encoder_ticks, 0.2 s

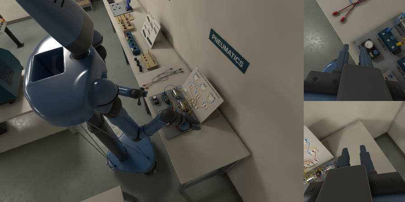R joints 20 5 140 0 -95 0, 504 -373 1217, 72 -26 -65, -34 -94 0, 26. L joints -45 -22 123 -42 -103 84, 319 182 982, 39 53 -75, 76 -65 -7, 26. Torso joints 816. Base. Camera 186 -726 2134, 11 56 -82, 94 -33 -10
2280,2107,3640,2052,964,2047,26,1540,1792,3443,1572,873,3005,26,816,0,0,2048

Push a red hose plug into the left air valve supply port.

2280,2107,3640,2052,964,2047,26,1584,1765,3424,1573,859,2890,26,816,0,0,2048
